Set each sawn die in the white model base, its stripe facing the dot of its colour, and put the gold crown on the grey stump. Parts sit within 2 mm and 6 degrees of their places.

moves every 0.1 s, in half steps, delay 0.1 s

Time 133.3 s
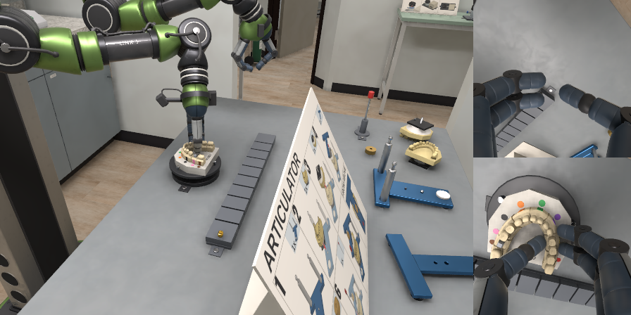C533 R477606429499600502485497599011t500485645i512514646m488513647e396542411 L512583493500600500595500532013t500516630i512485631m488485630e412548499

Rt500501500i500499500m500499500
Rt500499500i500501500m500501500
Rt500497500i500503500m500503500
Rt500496500i500504500m500504500
Rt500496500i500504500m500504500
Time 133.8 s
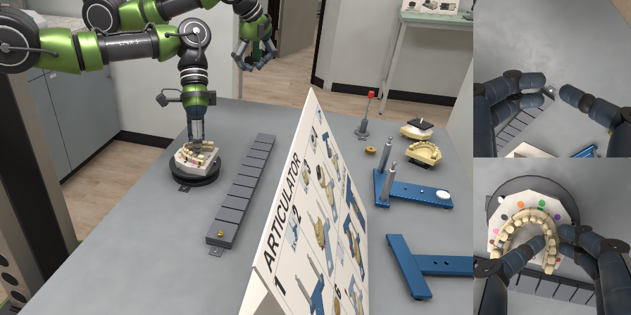C533 R477606429499600502485497599015t500483645i512515647m488515647e396542411 L512583493500600500595500532013t500516630i512485631m488485630e412548499

Rm500504500
Ri500502500
R496494498 L495500491
R496478496 L490504467498502502500
R495462487500498500500 L485510436498504502500
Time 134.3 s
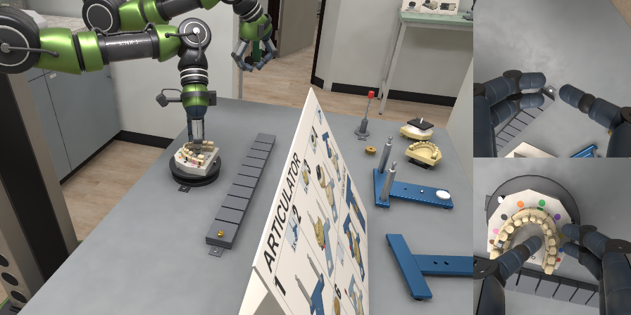C533 R477606429499600502485497599022t500480645i512519647m488519647e395542411 L512583493500600500595500532013t500516630i512485631m488485630e412548499

R494446465500494500500 L478518405496504504500
R489440436500488500500 L472522384496506504500
R484442406498480500500 L470524372494506503500
R481450383498474500500 L468524368494506503500
R480458371498472500500 L468526366492506503500
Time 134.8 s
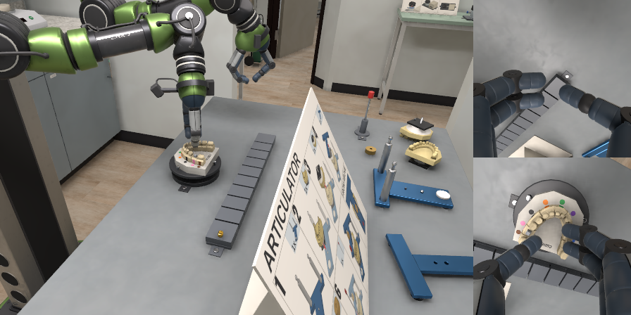C533 R476597421499600502480497598022t500480645i512519647m488519647e391544407 L509586476498600497596503529013t500516630i512485631m488485630e412548496

R479462365498472500500 L470526366491506505500
R479466363498472498500 L470526366491506505500
R477470363498472498500 L470526368493506505500
R477472363498472498500 L468526368494506503500
R477474363498472498500 L468528368492506503500
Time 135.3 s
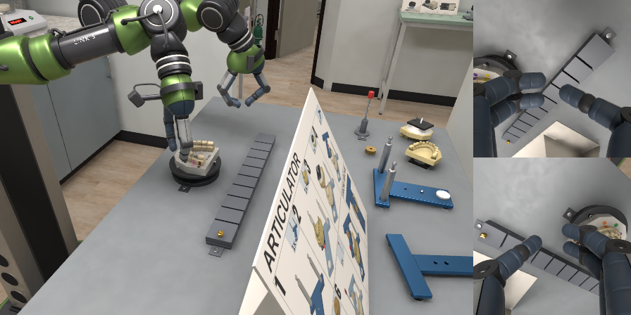C533 R472589391499600502459498591022t500480645i512519647m488519647e379548397 L502593446494600493597507525013t500516630i512485631m488485630e415547488

R479474363496472498500 L468528368491506505500
R478476367496472498500 L470530368491504505500
R481478379496474498500 L470530368493504505500
R483482398498478498500 L470534370493506505500
R487484420498486500500 L470538372494506503500
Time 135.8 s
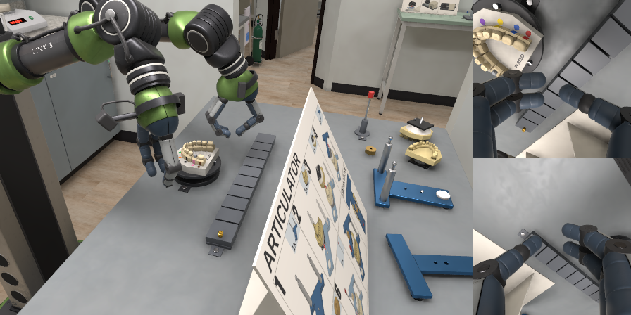C533 R468585367500600501444499583022t500480645i512519647m488519647e375549394 L497598421491599489597511521013t500516630i512485631m488485630e419544480

R490488443498492500500 L471540378492506503500
R494492467498496500500 L475542395494504503500
L479542415494504503500
L484542440
L490536463
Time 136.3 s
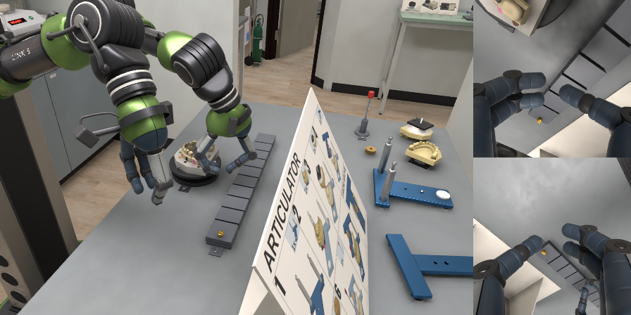C533 R467583355500600500438500579022t500480645i512519647m488519647e375549392 L492608396487598485597515517013t500516630i512485631m488485630e425537465

L494524483
hold
hold
L498500502
hold
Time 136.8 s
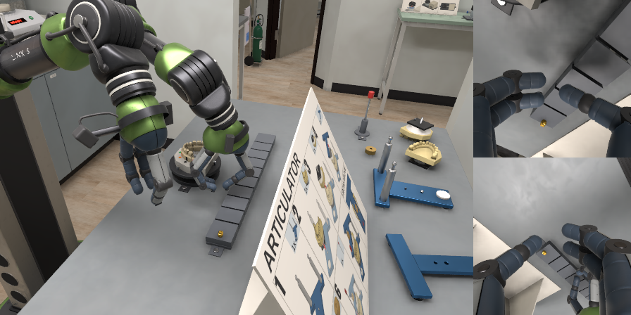C533 R467583355500600500438500579022t500480645i512519647m488519647e375549392 L491612393487598484597515516013t500516630i512485631m488485630e426535463

L498498502
hold
hold
R500498504
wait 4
R498498502 B502494500
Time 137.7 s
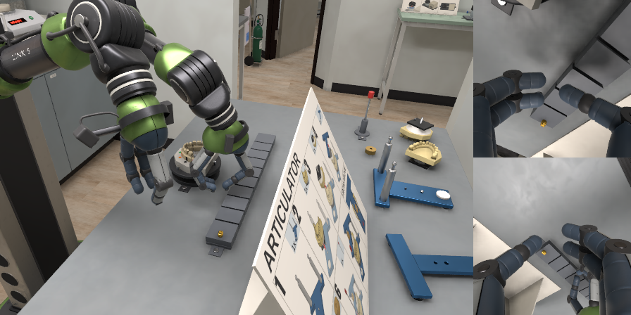C533 R467583355500600500438500579022t500480645i512519647m488519647e375549392 L491612392487598484597515516013t500516630i512485631m488485630e426535463

B507482500
B513468501
B518458501
B519454501
B517458500
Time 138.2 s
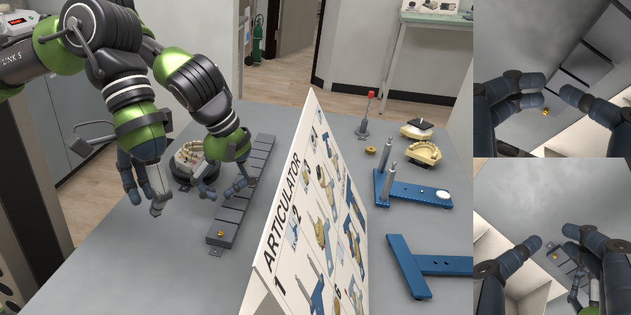C533 R468582344500600499438501579022t500480645i512519647m488519647e377549379 L492611382487598484597515516013t500516630i512485631m488485630e427535450

B513469500
B507485500
hold
hold
hold
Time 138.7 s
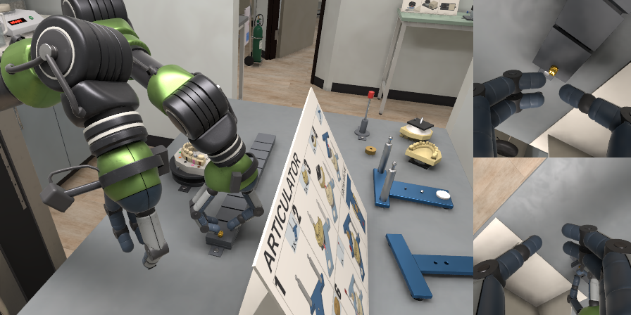C533 R470583327500600500438500579022t500480645i512519647m488519647e378549365 L494612365487598485597515517013t500516630i512485631m488485630e428536437

hold
hold
hold
hold
hold
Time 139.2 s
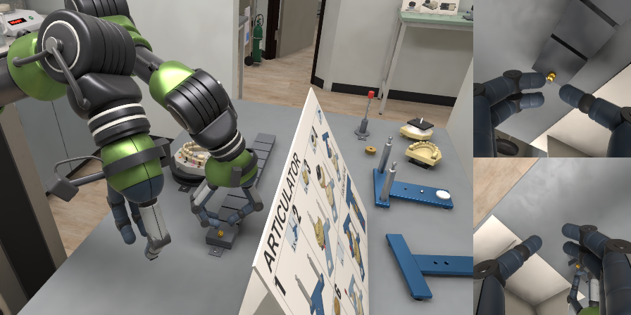C533 R470583328500600500438500579022t500480645i512519647m488519647e378549365 L494612366487598484597515516013t500516630i512485631m488485630e429535436

hold
hold
hold
hold
hold
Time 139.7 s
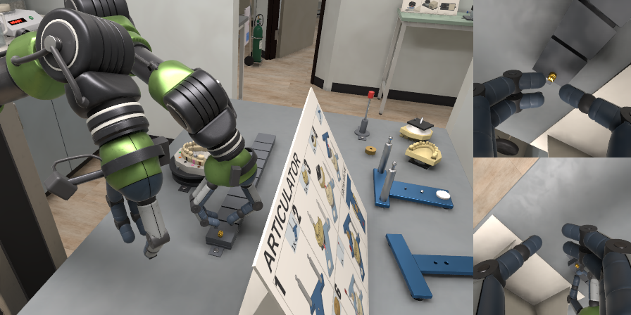C533 R470582329500600500438500578022t500480645i512519647m488519647e378549365 L494612367487598484597515517013t500516630i512485631m488485630e428535436

L496506496500498500500
L495512493500494500500
L493518491500492500500
L495520489500492500500
L497520492
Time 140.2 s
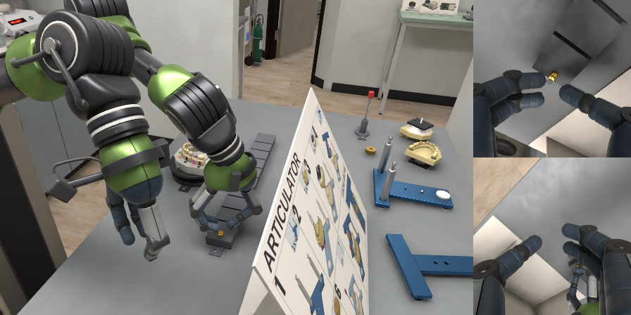C533 R470583329500600500438500579022t500480645i512519647m488519647e378549365 L493613365487598484597515519013t500516630i512485631m488485630e429534435

L499520494
L498518500
L498512500
hold
L498502502
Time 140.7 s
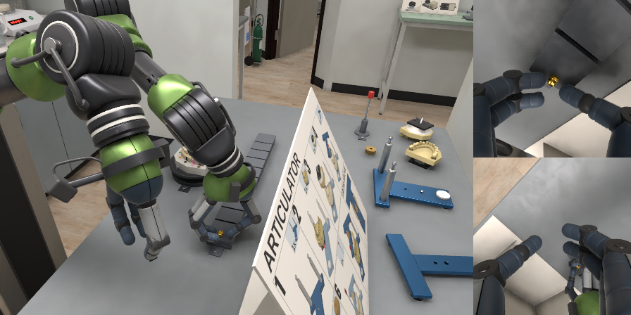C533 R470583329500600500438500579022t500480645i512519647m488519647e378549365 L493618364488598484597515521013t500515629i512485631m488485630e431532432

hold
Lt500496500i500505499m500504500
Lt500495500
Li500505499m500505500
Lt500496500i500505500m500505500
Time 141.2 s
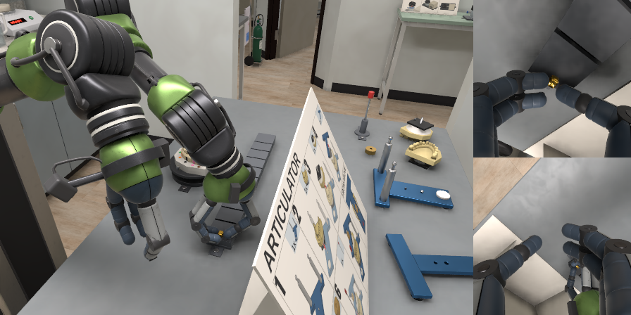C533 R470583329500600500438500579022t500480645i512519647m488519647e378549365 L493618364488598484597515521005t500511629i512489630m488488630e431532432

Lt500496500m500505500
Lt500501500i500499500m500505500
Lt500501500i500501499m500499500
Lt500498499i500503498m500500499
hold
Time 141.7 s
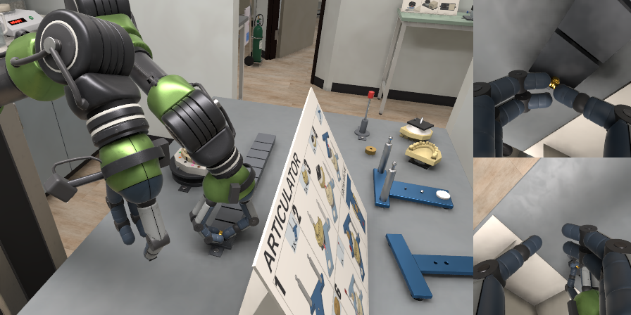C533 R470583329500600500438500579022t500480645i512519647m488519647e378549365 L493618364488598484597515521001t500510629i512490631m488493630e431532432

L498494502
L498490504
L498482504i500504498
L498472504498498500500
L497460506498494500500
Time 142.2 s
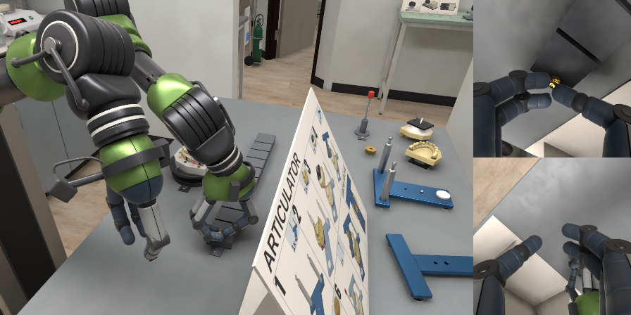C533 R470583329500600500438500579022t500480645i512519647m488519647e378549365 L493617364488598484597515521000t500509629i512490631m488493630e430533433

L497452512500488500500
L494448521500478502500
L490448531500468502500
L487454541498462502500
L485460549498460504500
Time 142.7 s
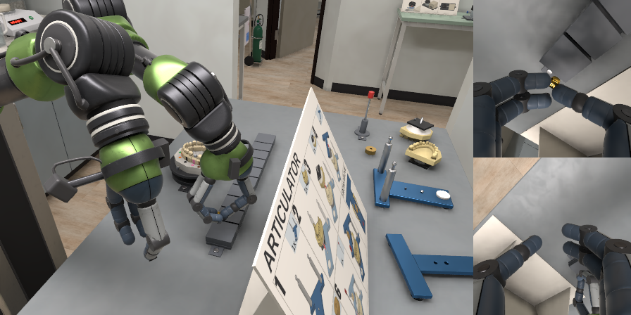C533 R470583329500600500438500579022t500480645i512519647m488519647e378549365 L492606368490598481592516536000t500509629i512490631m488493630e426537438

L482468552500458504500
L482472556500458504500
L483478559500458504500
L483482561498458502500
L483484561498458502500
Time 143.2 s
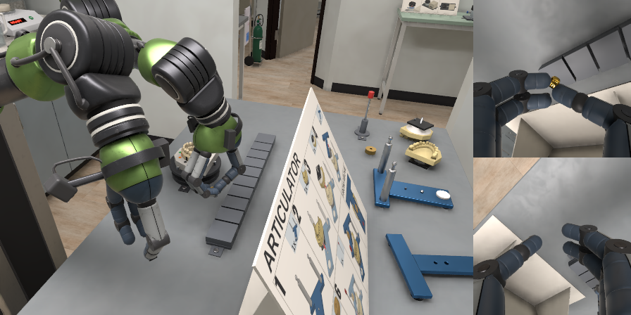C533 R470583329500600500438500579022t500480645i512519647m488519647e378549365 L489601378494597477577519561000t500509629i512490631m488493630e421542445

L481486560498460502500
L481488560498460504500
L481490562498460504500
L481492562498458502500
L479494562498458502500
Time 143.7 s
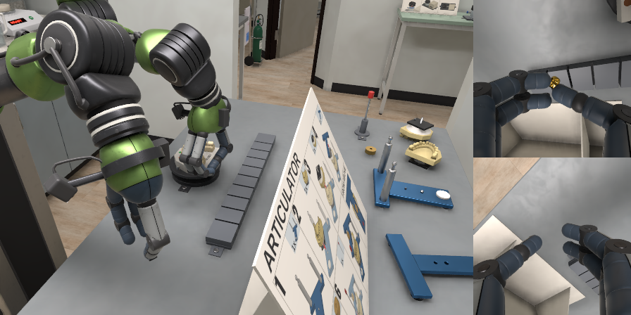C533 R470583329500600500438500579022t500480645i512519647m488519647e378549365 L486599390500597474556521580000t500509629i512490631m488493630e416545453

L479494562498458502500
L481496562498458502500
L481500562498460502500
L481502560498460502500
L481504560498460502500
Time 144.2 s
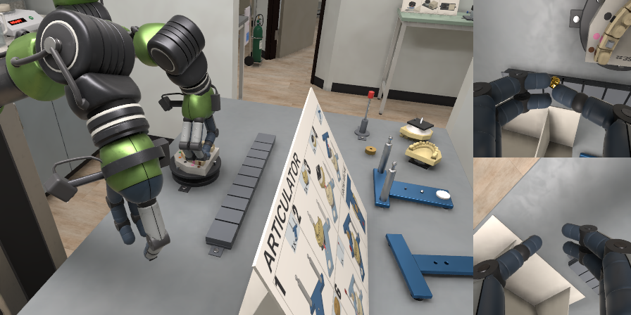C533 R470583329500600500438500579022t500480645i512519647m488519647e378549365 L483598401506596473534523591000t500509629i512490631m488493630e412547459

L481506560498458502500
L482510556498462500500
L483516548498466500500
L488520535498478500500
L492522521
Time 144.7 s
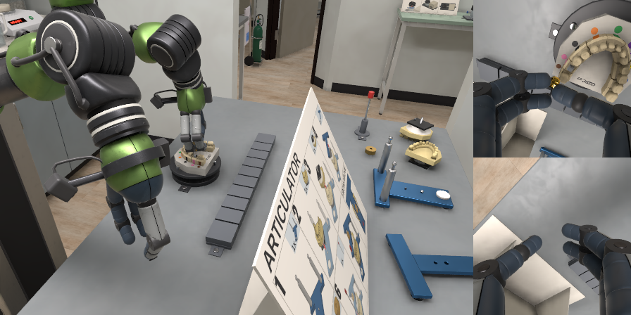C533 R470583329500600500438500579022t500480645i512519647m488519647e378549365 L479600412513596474509525596000t500509629i512490631m488493630e406549466

L497518510
L498510504
hold
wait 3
L498498504
hold
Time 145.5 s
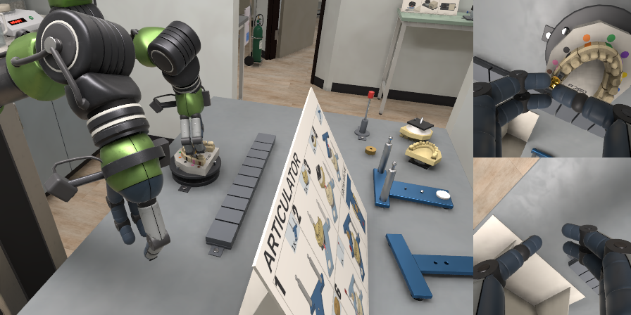C533 R470583329500600500438500579022t500480645i512519647m488519647e378549365 L479603414513596474505525597000t500509629i512490631m488493630e405549467

L500500504
hold
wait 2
L498498502
L498500504500496498500
L497504506500494498500
